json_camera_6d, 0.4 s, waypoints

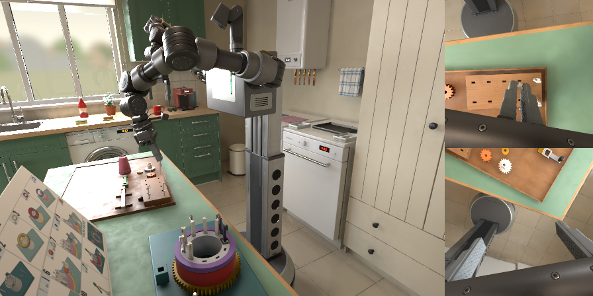R -317 -255 1278, 4 95 30, -87 -12 48, 110. L -240 35 960, 34 87 34, 10 33 -94, 8. Base. Camera 482, -4 -95 -31
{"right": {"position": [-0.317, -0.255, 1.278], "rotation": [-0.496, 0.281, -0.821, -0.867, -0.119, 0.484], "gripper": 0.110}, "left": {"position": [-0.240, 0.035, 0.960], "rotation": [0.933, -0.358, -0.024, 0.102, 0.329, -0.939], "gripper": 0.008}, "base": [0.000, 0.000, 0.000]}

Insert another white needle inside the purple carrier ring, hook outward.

{"right": {"position": [-0.317, -0.255, 1.278], "rotation": [-0.496, 0.282, -0.821, -0.867, -0.119, 0.483], "gripper": 0.110}, "left": {"position": [-0.183, 0.035, 0.821], "rotation": [0.889, -0.148, -0.433, -0.375, 0.306, -0.875], "gripper": 0.000}, "base": [0.000, 0.000, 0.000]}
